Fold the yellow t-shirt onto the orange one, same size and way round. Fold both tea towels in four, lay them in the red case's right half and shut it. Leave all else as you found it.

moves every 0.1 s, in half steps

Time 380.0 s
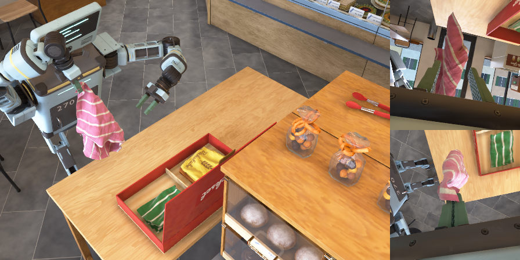C544 R383725534513598512568500427002e308707522 L430790578435547440568500427050e460774688

hold
hold
hold
hold
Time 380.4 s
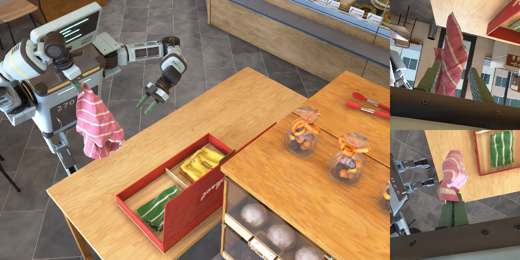C544 R383725534513598512568500427002e308707522 L430790578435547440568500427050e460774688

hold
R500500500500512500500
R502500500500524500500
R502500502500528500500
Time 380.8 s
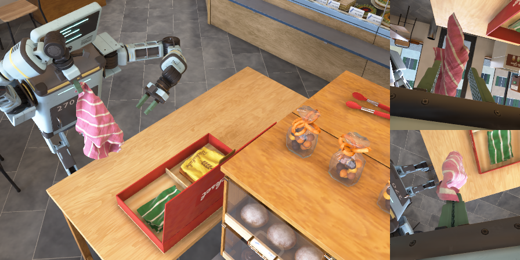C544 R383725534514598510560500420002e307706523 L430790578435547440568500427050e460774688

R502500502502528502500
R502500500502528502500e504504496
R502500500500528502500
R502502500500526502500
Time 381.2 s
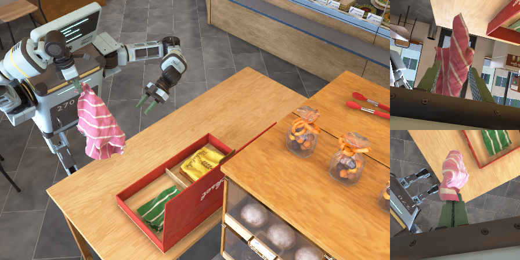C544 R384725535514599508542501409002e308706523 L430790578435547440568500427050e460774689

R502500500500526500500e500500500
R500500500500528500500e504506494
R500500500500528502500
R502500500502526502500
